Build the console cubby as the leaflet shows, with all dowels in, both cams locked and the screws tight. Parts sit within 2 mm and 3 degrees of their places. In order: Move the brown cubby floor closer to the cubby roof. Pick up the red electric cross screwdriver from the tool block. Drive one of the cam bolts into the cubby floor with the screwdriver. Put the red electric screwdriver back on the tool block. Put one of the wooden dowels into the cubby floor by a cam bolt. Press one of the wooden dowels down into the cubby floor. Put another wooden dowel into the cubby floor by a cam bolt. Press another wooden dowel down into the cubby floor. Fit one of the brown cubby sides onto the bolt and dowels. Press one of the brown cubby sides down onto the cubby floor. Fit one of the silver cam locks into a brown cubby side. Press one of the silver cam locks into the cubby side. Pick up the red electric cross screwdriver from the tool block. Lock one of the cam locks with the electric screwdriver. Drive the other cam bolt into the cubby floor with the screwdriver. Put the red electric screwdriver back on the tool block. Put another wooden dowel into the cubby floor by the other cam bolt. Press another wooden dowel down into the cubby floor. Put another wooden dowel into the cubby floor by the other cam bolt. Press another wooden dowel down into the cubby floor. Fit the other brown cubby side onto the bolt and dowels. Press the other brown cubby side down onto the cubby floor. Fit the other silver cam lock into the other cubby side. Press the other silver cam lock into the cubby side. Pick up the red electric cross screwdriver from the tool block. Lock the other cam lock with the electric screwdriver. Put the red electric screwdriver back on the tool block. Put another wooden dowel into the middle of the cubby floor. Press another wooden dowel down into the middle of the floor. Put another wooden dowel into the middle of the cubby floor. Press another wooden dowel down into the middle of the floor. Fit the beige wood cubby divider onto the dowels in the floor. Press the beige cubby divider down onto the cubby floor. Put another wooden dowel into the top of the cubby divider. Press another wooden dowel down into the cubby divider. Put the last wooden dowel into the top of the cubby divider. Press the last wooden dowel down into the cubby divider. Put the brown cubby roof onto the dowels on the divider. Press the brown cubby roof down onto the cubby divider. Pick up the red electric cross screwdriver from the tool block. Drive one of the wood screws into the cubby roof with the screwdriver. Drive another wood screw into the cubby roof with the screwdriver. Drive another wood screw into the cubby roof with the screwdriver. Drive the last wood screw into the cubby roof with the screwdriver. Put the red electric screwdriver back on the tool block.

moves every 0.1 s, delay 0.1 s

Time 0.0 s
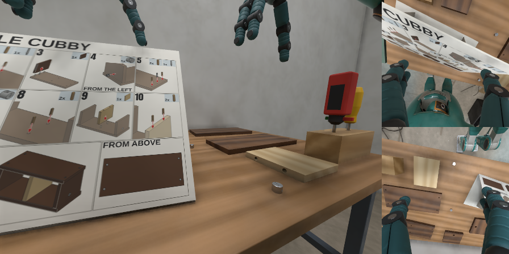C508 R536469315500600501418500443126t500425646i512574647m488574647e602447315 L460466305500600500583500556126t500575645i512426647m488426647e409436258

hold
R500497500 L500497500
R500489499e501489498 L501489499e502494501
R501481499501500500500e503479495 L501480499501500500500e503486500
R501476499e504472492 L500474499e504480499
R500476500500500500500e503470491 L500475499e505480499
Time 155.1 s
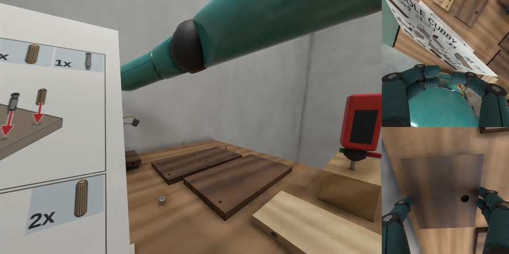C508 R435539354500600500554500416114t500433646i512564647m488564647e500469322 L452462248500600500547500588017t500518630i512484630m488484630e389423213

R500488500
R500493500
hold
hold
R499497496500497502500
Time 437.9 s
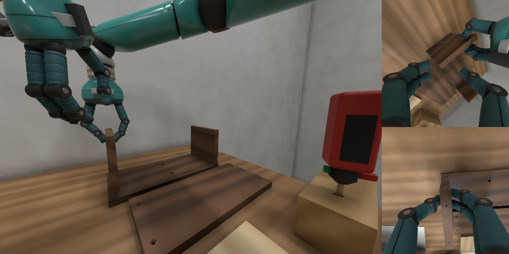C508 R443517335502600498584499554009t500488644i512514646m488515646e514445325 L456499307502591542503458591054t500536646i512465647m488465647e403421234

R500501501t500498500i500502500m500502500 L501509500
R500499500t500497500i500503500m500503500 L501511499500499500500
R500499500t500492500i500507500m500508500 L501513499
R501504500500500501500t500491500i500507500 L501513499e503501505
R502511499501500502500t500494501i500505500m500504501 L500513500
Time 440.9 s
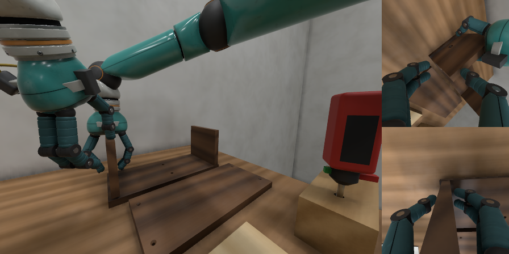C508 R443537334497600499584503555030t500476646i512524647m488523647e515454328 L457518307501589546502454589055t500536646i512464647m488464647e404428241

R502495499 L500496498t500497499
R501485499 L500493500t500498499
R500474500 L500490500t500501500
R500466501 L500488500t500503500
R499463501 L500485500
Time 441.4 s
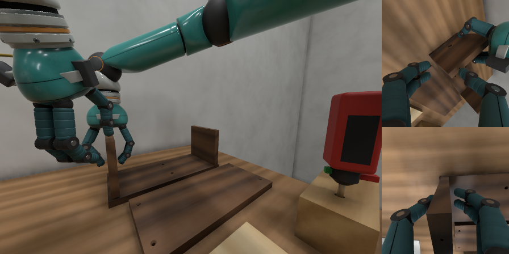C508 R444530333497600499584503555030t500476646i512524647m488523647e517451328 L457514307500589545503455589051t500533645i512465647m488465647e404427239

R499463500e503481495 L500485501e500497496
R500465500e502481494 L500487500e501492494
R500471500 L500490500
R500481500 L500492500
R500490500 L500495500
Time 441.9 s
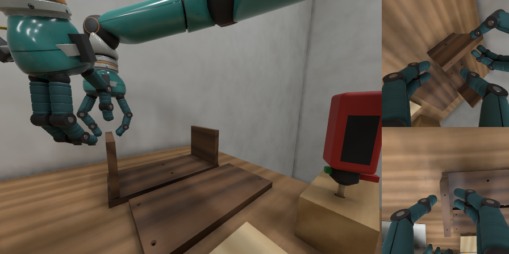C508 R444511334497600499584503555030t500476646i512524647m488523647e519441326 L457507307500589545502455589054t500536646i512465647m488465647e404423237

hold
hold
hold
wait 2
R500501501
hold
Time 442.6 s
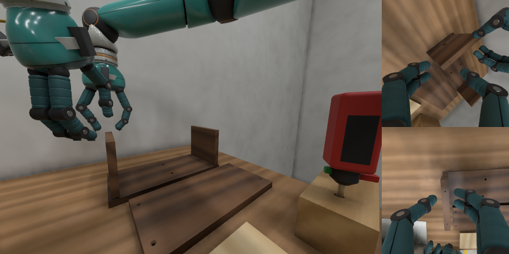C508 R444509334497600499584503555030t500476646i512524647m488523647e519440325 L457506307500589545502455589054t500536646i512465647m488465647e404423236

R500501500
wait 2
R499506500500500498500 L500504500499500500500
R499513499501500497500 L500508500
R499523499 L499510500498500499500
R500529499500499499500 L500510500
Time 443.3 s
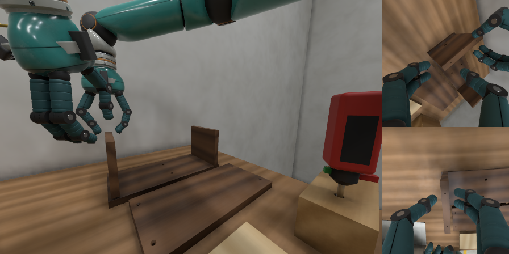C508 R444512334500600499584501555030t500476646i512524647m488523647e517442325 L457507307500590544502456590054t500536646i512465647m488465647e404423237

R501532499 L500511500498501500500
R500532500500500500500e496513502 L500512500
R500532500 L499511500499500500500
R500531499 L499509500499500500500
R500525500 L500508500
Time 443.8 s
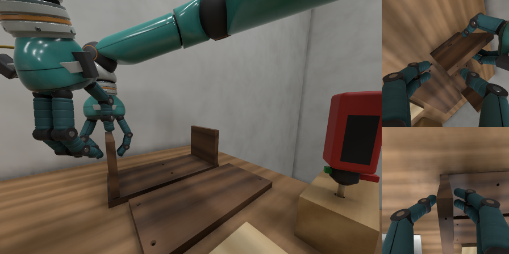C508 R444528333501600499583500555030t500476646i512524647m488523647e515450327 L457513306501591542503458591054t500536646i512465647m488465647e404427239

R500517501 L500508500
R500510500 L500506500
R501507499 L500505500
R500506499 L501506500
R500509500 L501508500e502501503
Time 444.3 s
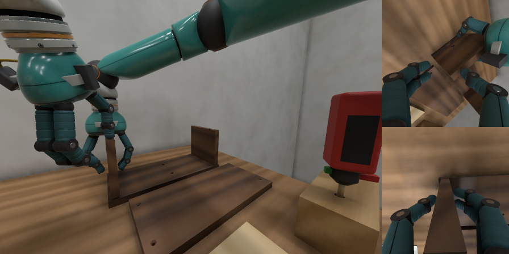C508 R444537333500600499583500555030t500476646i512524647m488523647e514454327 L457517306501591541503459591054t500536646i512465647m488465647e404429241

R501513500 L500510500
R501517499 L499514500
R502522499 L499518500
R502527499 L499522501t500497501
R503531499 L499525502t500495501
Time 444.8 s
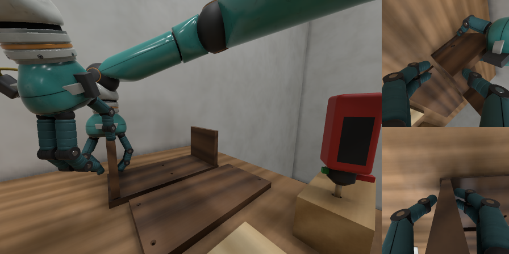C508 R443538334498600500584501555030t500476646i512524647m488523647e513456328 L457519307501590544503455590058t500540645i512465647m488465647e403430242

R499502503499500500500i500499500 L498501504499500500500t500492502
R498503504 Lt500488502
Lt500488501
Lt500492500
R501504500 Lt500493499
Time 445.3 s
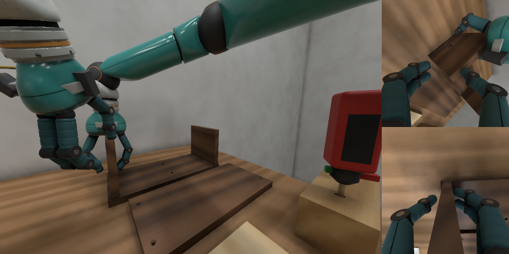C508 R442537334497600499584503555030t500476646i512523647m488523647e514456328 L457518307502588547503453588055t500537646i512465647m488465647e403430241

R501504500500500499500i500501500
R502503499 L499503498
R503502498 L498501497
R504501497 L498500497t500495499
R504499497 L499499498
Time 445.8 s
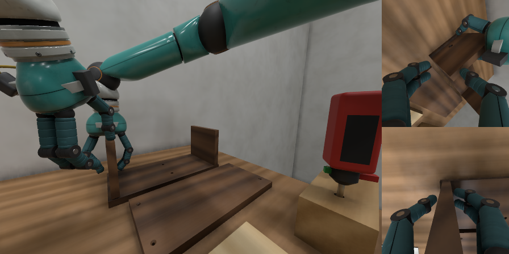C508 R443537334498600499584502555030t500476646i512523647m488523647e514456328 L457518307501589546503454589053t500535646i512465647m488465647e403429241

R503495499 L500497499
R501489500 L500494499t500499499
R499479500 L500491500t500502500e501493496
R499470499 L500489500t500504500e502492496
R500464500 L500487500t500504501e500492494
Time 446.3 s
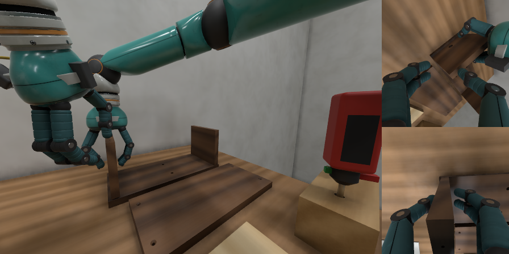C508 R444532333498600499584502555030t500476646i512524647m488523647e516453328 L457515306501589545503455589050t500532645i512465647m488465647e403428239

R500463501 L500485501e500493494
R499464500 L500486501t500502500e499494494
R499467500 L500488500e500494495
R500477500 L500492500e499496496
R500486500 L500493500e500497497
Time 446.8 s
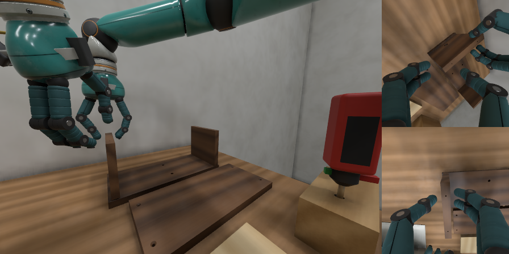C508 R444513333498600499584502555030t500476646i512524647m488523647e518443326 L456508306501589545503455589054t500536645i512465647m488465647e403424236

R500494500 Le500498498
hold
hold
hold
R499507500501500498500 L500503500
R499515501501500497500 L500507500499500500500
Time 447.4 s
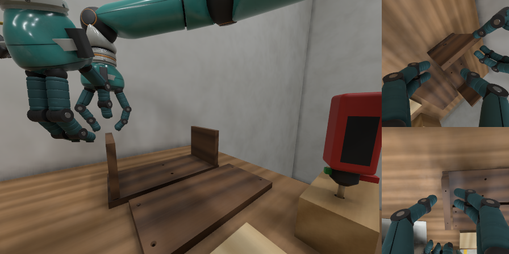C508 R444509333498600499584502555030t500476646i512524647m488523647e519442326 L456506306501589545503455589054t500536645i512465647m488465647e403423236

R500524500 L500511500498500500500
R501530500500499499500e496511502 L500513500497500500500
R501533500e496511501 L500515500
R500534500 L500514500498500500500
R500534500 L500513500
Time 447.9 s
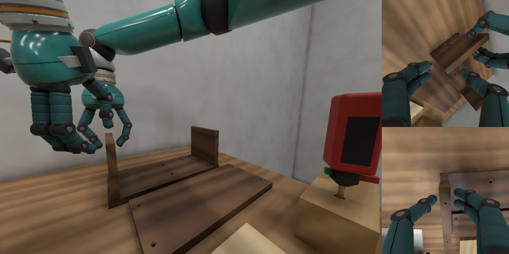C508 R444522333501600500583499555030t500476646i512524647m488523647e515447326 L457512306501591542503458591054t500536645i512465647m488465647e404426238

R500531500 L500511501
R501526500 L500510500
R501519499 L500507499
R500511499 L500505499
R500506500 L500506500e502499502
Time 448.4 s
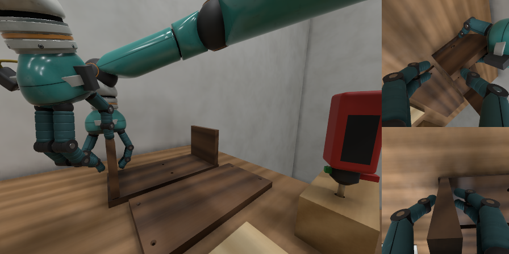C508 R444537333501600500583499555030t500476646i512524647m488523647e514455327 L456517306501591541503459591054t500536645i512465647m488465647e404429241

R500506500 L500507500
R500509500 L500510500
R501511500 L499513500t500498501
R501514500 L499516500
R501517500 L499519501
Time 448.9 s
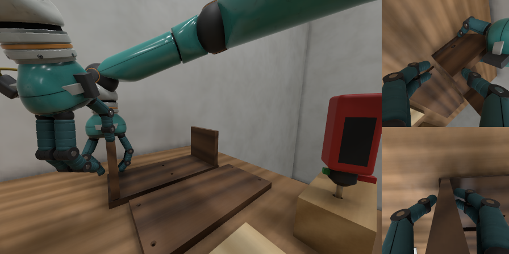C508 R444538334500600500583500555030t500476646i512524647m488523647e513456328 L456519307501590543503457590057t500539645i512465647m488465647e404429242

R502519500 L499522501t500495501
R502521500 L499523502
R499503503500500500500 L498502504499500500500t500494501i500498500m500498500
Lt500493502
R499504503 Lt500493501
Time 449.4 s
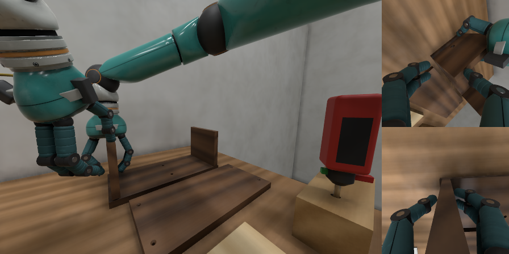C508 R443538334499600499583501555030t500476646i512524647m488523647e514457329 L456519307501588548502452588059t500541645i512465647m488465647e402430242

R500504501500500499500
R500504501
Lt500495500i500501500m500501500
R501506501 L500507500497500500500t500496500
R502510500 L500509499496500500500t500496499
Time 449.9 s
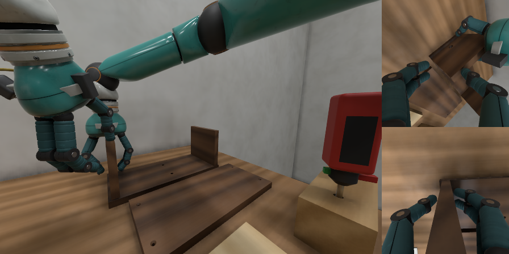C508 R443538334499600500583501555030t500476646i512524647m488523647e514456328 L456519307501588547502453588057t500538646i512463647m488463647e403430241

R502513500499500498500 L500512499494500500500i500501500m500501500
R503516499 L500514500494500500500
R503519499499500498500 L500518500494501500500t500493500
R503523500 L499524500e504509510
R503527500 L499529500t500491501
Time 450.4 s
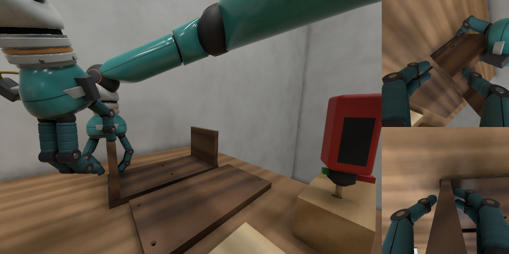C508 R443538335499600500583501555030t500476646i512524647m488523647e514457329 L457520307501589545502455589059t500540645i512464647m488464647e403431243

R499503503500500500500 L499502504499500500500t500492501i500498500m500498500
Lt500489502
Lt500490501
R501503501500500499500
Lt500496500
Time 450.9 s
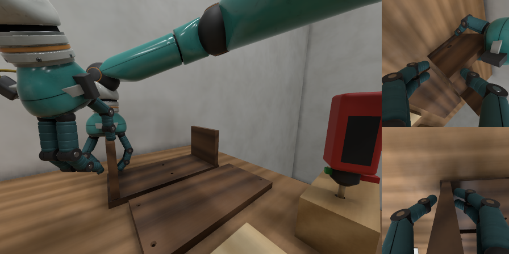C508 R443538334498600500584502555030t500476646i512524647m488523647e514457328 L457519308501588547503453588056t500536646i512463647m488463647e403430241

L499505500t500494499i500502500m500502500
R501503500 L499504499497500500500
R502502499500500499500 L500502498495500500500
R503501499500500498500 L500501498494500500500
R503500498 L500500497495500500500
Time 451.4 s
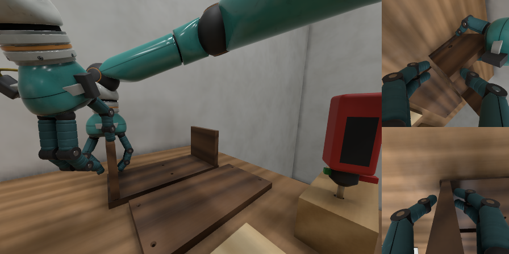C508 R443538334499600500584501555030t500476646i512524647m488523647e514457328 L457519307501589545503455589054t500536646i512464647m488464647e404430241

R502503498 L500504497
R501507499 L499508499t500496499
R501511500 L499512499
R501514500 L499516499
R501519500 L499521499t500496500
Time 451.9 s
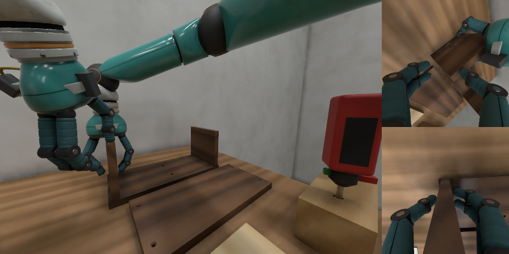C508 R444538334500600500584501555030t500476646i512524647m488523647e514457328 L457519307501590543503457590054t500535645i512464647m488464647e404430242

R502524499 L499526500
R499502502500500500500 L499501503499500500500t500495501
hold
Lt500493501
Lt500497501
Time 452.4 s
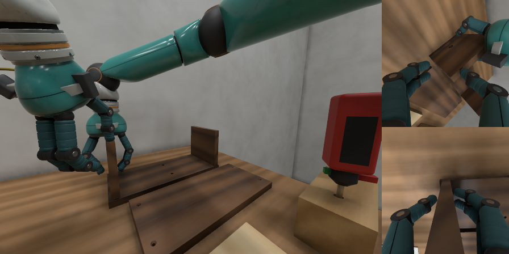C508 R443538334498600499584502555030t500476646i512524647m488523647e515457328 L457519307501589546502454589053t500535645i512464647m488464647e403430241

Lt500498501
R501504501499500499500
R502505500 L499505499t500498500
R502507500 L499507498498500500500t500499500
R503509500499500498500 L499509498497500500500
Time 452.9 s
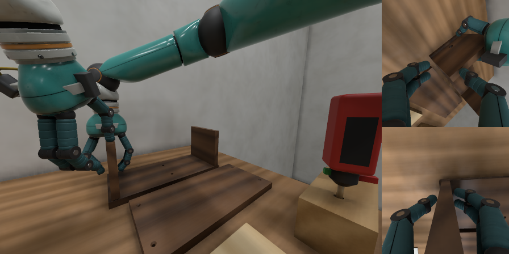C508 R443538334499600500584501555030t500476646i512524647m488523647e514458328 L457519307501589545502455589053t500535646i512464647m488464647e403430241

R504511499 L499511497496500500500
R504513499 L499512497
R505514499499500499500 L499513497496500500500
Lt500494500
Lt500492500
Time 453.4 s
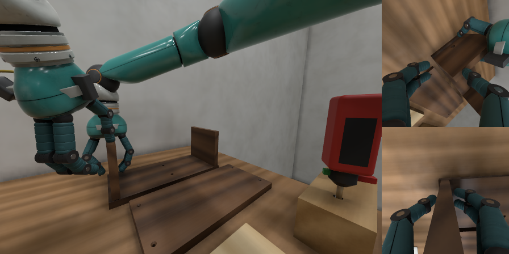C508 R444539334500600499584501555030t500476646i512524647m488523647e514458329 L457520306501589545503455589059t500540646i512464647m488464647e403431242

Lt500491500
Lt500490499
R504513500 Lt500489499
R503508500 L499508500t500488499e504500504
R502501500501499500500 L499504501495500500500t500487500e504498503
R501489500 L500498501e503497501
R500475500 L500493501496500500500t500488499e502496499
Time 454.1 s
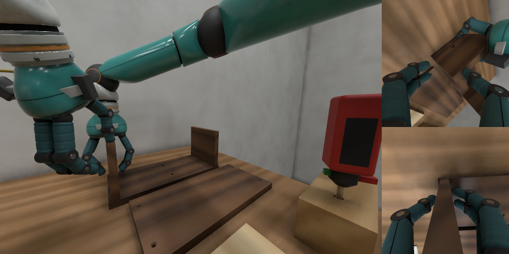C508 R444538334501600499583500555030t500476646i512524647m488523647e514458328 L457519306501590544503456590057t500538645i512464647m488464647e403430241

R498462500 L501487500e502492496
R499457501 L501481501t500496499
R499457501 L500480501t500506501
R499460501e501479495 L500482500t500508501
R500470500 L500486500t500508501
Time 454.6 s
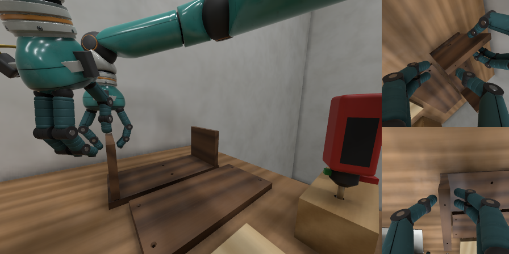C508 R444519334500600500583500555030t500476646i512524647m488523647e517448327 L457511307501591541503459591047t500529645i512464647m488464647e404426239

R500481500 L500490500t500504500
R500493500 L499496500
hold
hold
hold
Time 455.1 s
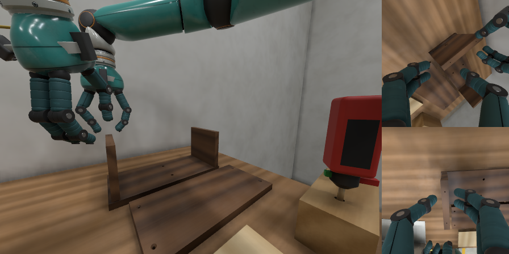C508 R444510334500600499583500556030t500476646i512524647m488523647e517444325 L457507307501591541503459591054t500536646i512464647m488464647e404425237

L501501500
hold
R501499501 L502499501499499499500
R503496502 L504496501498496498500
R506489504 L513494502497491496500
R510482507 L525493503496484493500
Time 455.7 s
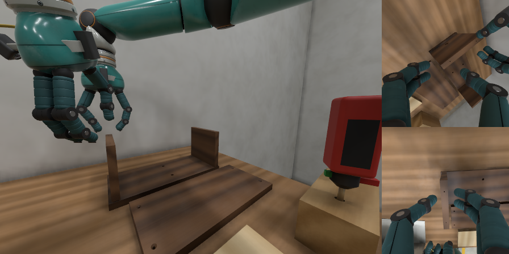C508 R445509334500600499583500556030t500476646i512524647m488523647e518443325 L458506307501592540500460592054t500536646i512464647m488464647e405424237

R513474510 L535493504495479492500
R517467513 L543495505494476491500e536493521
R519463514e514482498 L546496506493473491500
R520461514500501499500 L547497506493472491500
R519460514 L547498505494473492500
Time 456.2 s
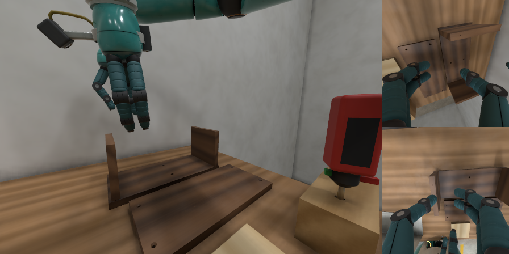C508 R453493340500600499583500556030t500476646i512524647m488523647e525436326 L477503309501595530458473586054t500536646i512464647m488464647e421421247

R519463514 L547499505494473493500
R517466513 L545499506494474493500
R515471511 L540500505494476494500
R510478508 L531500504495481496500
R506486505 L521500503497487497500
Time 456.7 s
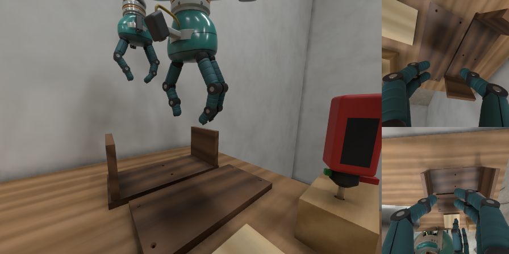C508 R462474347501600499583500555030t500476646i512524647m488523647e531430324 L501502311501598518418490557054t500536646i512464647m488464647e444423257

R503493503 L511500501499493498500
L504500500
R500500500
hold
hold
R500500500 B498501500
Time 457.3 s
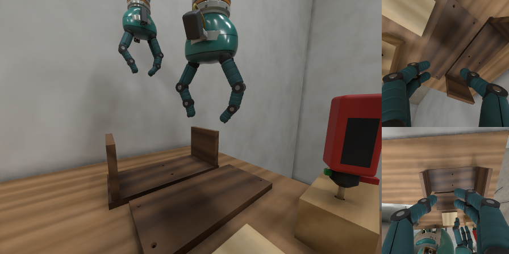C508 R464469348501600499583500555030t500476646i512524647m488523647e532429324 L508502312501599516411494546054t500536646i512464647m488464647e450424258

B493505500
B486512500
B479518500
B472523500
B466527501
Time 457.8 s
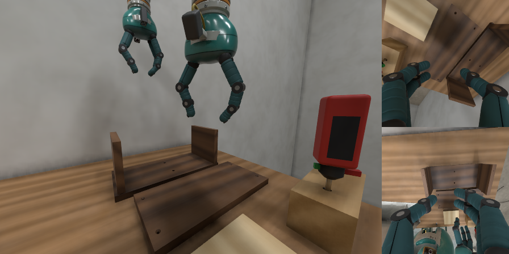C508 R464470348501600499583500555030t500476646i512524647m488523647e531428323 L508502312501599515411494546054t500536646i512464647m488464647e450424258

B462530501
B459533500
B458534500
B457535500
B458534500
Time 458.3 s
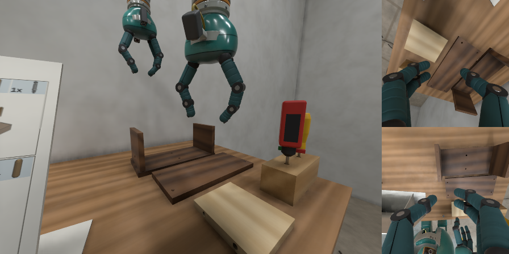C508 R464469348501600499583499555030t500476646i512524647m488523647e531429324 L508502312501599516412494546054t500536646i512464647m488464647e450424258

B460533500
B463530501
B468526501
B474521500
B480516500
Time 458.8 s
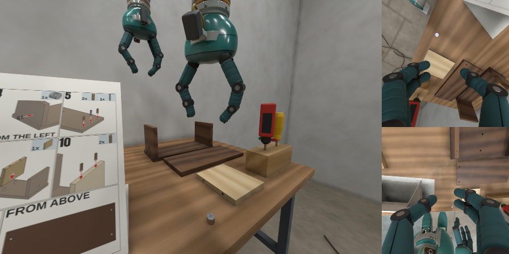C508 R464469348501600500583499555030t500476646i512524647m488523647e532429324 L508502312501599516412494546054t500536646i512464647m488464647e450424258

B487510500
B494505500
hold
hold
hold
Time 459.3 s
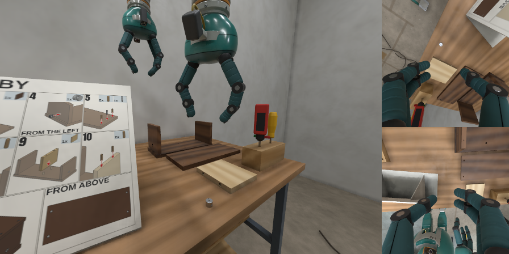C508 R464469348501600500583499555030t500476646i512524647m488523647e531429324 L508502312501599516412494546054t500536646i512464647m488464647e450424258

hold
hold
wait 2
Lt500501500i500499500m500499500
Lt500509503i500492502m500492502
Lt500519504i500478503m500478503
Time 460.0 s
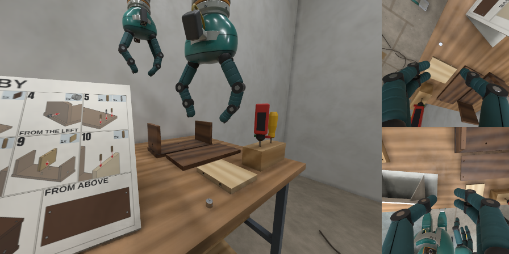C508 R464469348501600499583499555030t500476646i512524647m488523647e531428323 L508502312501599516411494546055t500536646i512464647m488464647e450424258

Lt500529502i500470501m500470501
Lt500526498i500472497m500472497
Lt500520496i500482497m500482497
hold
hold
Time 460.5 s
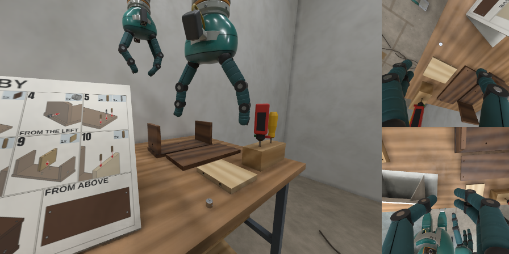C508 R464469348501600499583499555030t500476646i512524647m488523647e531428324 L508502312501599516412494546124t500570647i512429647m488429648e450424258

hold
L500504500500497500500t500493500i500507500m500507500
L500509499499493499500t500488500i500512500m500512500
L501519499497487498500t500489499i500511499m500510499
L501530500496481498500t500491499i500510499m500509499
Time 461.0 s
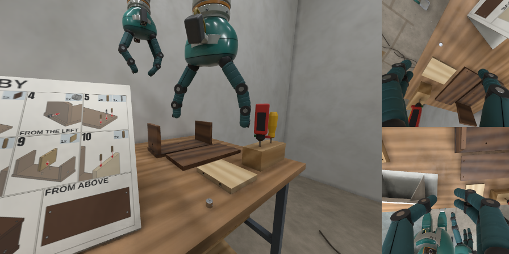C508 R464469348501600499583499555030t500476646i512524647m488523647e531429324 L508504312501599515409495542117t500568646i512433647m488433648e450425258

L501539500495476498500t500493500i500511500m500510500
L500543500494473497500t500494500i500512500m500511500
L500545500494472498500t500495500i500512500m500512500
L500544501495473499500t500494500i500512496m500511498
L500539501496478500500t500493500i500512491m500511493
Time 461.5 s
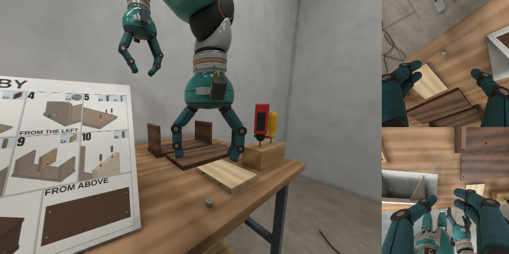C508 R464469348501600499583499555030t500476646i512524647m488523647e531428324 L508524311500600505400500498088t500556646i512451647m488450647e456435264

L500532500497484500500t500492500i500513485m500513487
L500523500498492500500t500491497i500511488m500512486
L500516500t500491493i500510493m500511491
L500508500t500491490i500510498m500510496
Lt500487487i500506499m500506499
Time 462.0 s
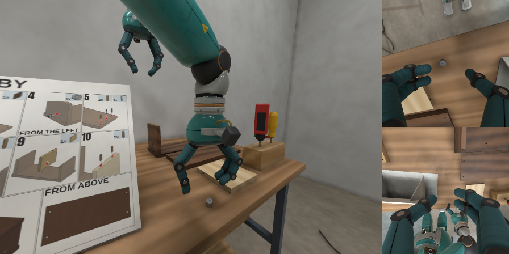C508 R464469348501600499583499555030t500476646i512524647m488523647e531428324 L508540311499600499404499473056t500543643i512471631m488470632e460445267

L500500500t500489491i500505500m500505500
Lt500492495i500504500m500505500
Lt500494498
Lt500495499m500503500
Lt500493500
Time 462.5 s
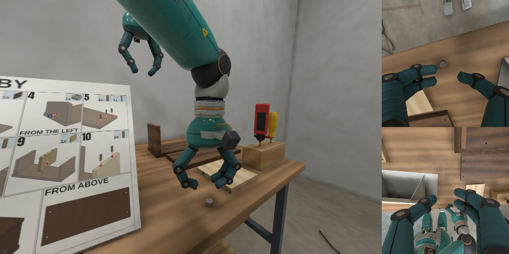C508 R464469348501600499583499555030t500476646i512524647m488523647e531429324 L508541311499600500404499473032t500528630i512479631m488479631e460445267

L500500500t500496499i500501499m500501499
L501503499t500498500i500501500m500501500
L501508497501500499500m500501500
L502512496t500498499i500503499m500503499
L501512498500501499500t500499500i500499500m500499500
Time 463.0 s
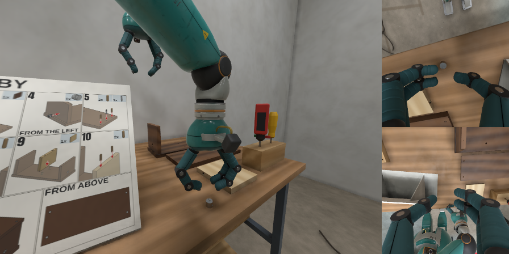C508 R464469348501600499583499555030t500476646i512524647m488523647e531429324 L508543311500600500404500473024t500522629i512481630m488481631e460446268

L501512499i500499500m500499500
L500512500500500500500
L500509500
L500505500
L500502500
